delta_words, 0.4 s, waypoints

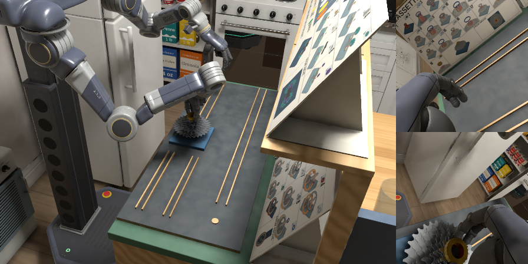R 3 789 1137, -1 100 0, -33 0 95, 33, tips 13 23 124, 25 70 125, 6 71 125, -10 40 60, -21 41 54. L 87 744 1408, 0 100 0, -95 0 30, 53, tips 15 -13 125, 23 -81 126, 6 -81 125, -10 -40 66, -21 -39 59. Base. Camera 899, 2 61 80, 100 -3 0

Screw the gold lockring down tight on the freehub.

R down 1 cw 49 close 15t505519496i499491498m501490496r500501497l500501497 L left 1 near 1 tipaway 0 open 1t500500500i500500500m500501500r500500500l499500500 B500500500
